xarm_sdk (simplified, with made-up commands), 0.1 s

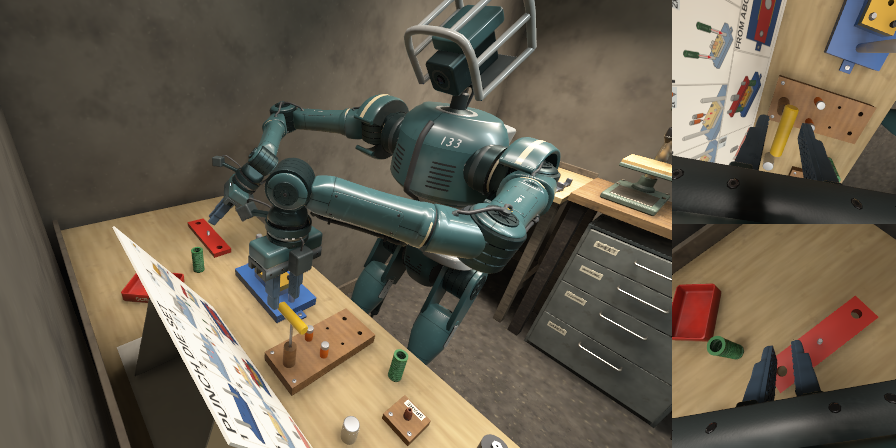R 513 -340 100, 56 -27 -79, -44 -90 0, 18. L 574 92 182, 1 -1 -100, -100 -8 -1, 33. Base. Camera 832 463 594, -60 -62 -50, -76 64 11
right.set_servo_cartesian([512.8, -339.7, 99.7, -179.7, -38.3, -26.2])
right.set_gripper_position(137)
left.set_servo_cartesian([573.6, 91.8, 181.5, -179.7, -0.4, -85.4])
left.set_gripper_position(258)
base.move(0.0, 0.0, 0.0)

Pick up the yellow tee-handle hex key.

right.set_servo_cartesian([513.0, -340.0, 99.5, -179.7, -38.2, -26.2])
left.set_servo_cartesian([568.9, 109.7, 175.2, -179.8, -0.1, -89.3])
